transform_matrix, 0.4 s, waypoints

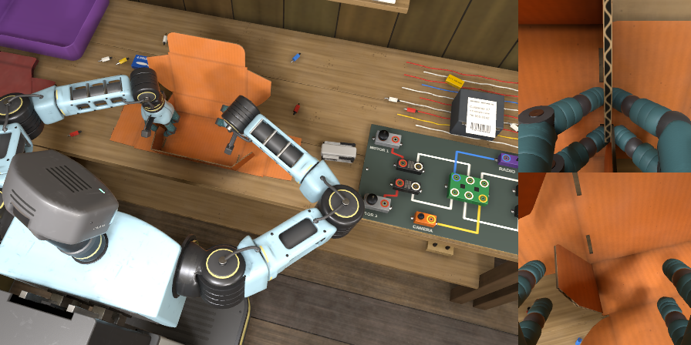R 517 -124 88, 37 18 -91, 7 97 22, 95, tips 18 -56 131, 19 55 131, -19 55 131, -19 -55 131. L 487 100 30, 4 0 -100, 0 100 0, 0, tips 18 8 131, 19 -6 130, -19 -1 128, -19 13 130. Base. Camera -65 -378 1181, 38 14 -91, 26 -96 -4
right matrix: -0.926 0.075 0.371 0.517 0.149 0.973 0.176 -0.124 -0.348 0.218 -0.912 0.088; gripper: 0.095; thumb: 0.018 -0.056 0.131; index: 0.019 0.055 0.131; middle: -0.019 0.055 0.131; ring: -0.019 -0.055 0.131
left matrix: -0.999 0.001 0.037 0.487 0.001 1.000 0.004 0.100 -0.037 0.004 -0.999 0.030; gripper: 0.000; thumb: 0.018 0.008 0.131; index: 0.019 -0.006 0.130; middle: -0.019 -0.001 0.128; ring: -0.019 0.013 0.130
base: 0.000 0.000 0.000

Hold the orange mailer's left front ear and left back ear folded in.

right matrix: -0.886 -0.427 0.178 0.487 -0.409 0.903 0.132 -0.163 -0.217 0.045 -0.975 0.106; thumb: 0.018 -0.056 0.130; middle: -0.019 0.056 0.131; ring: -0.019 -0.056 0.131
left matrix: -0.999 0.003 0.033 0.489 0.003 1.000 0.005 0.099 -0.033 0.005 -0.999 0.012; thumb: 0.019 -0.001 0.127; index: 0.019 0.007 0.124; middle: -0.019 0.006 0.125; ring: -0.019 0.005 0.127
